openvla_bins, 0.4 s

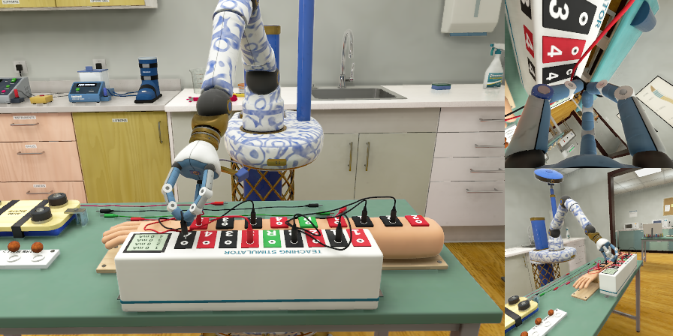R -124 87 710, -17 87 -47, -17 -50 -85, 6, tips 0 -18 145, 7 1 142, -7 2 142. Base. Camera 1297, -2 -94 -34

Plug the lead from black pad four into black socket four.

125 135 126 128 128 128 6 128 126 131 128 128 128 128 128 128 128 128 128
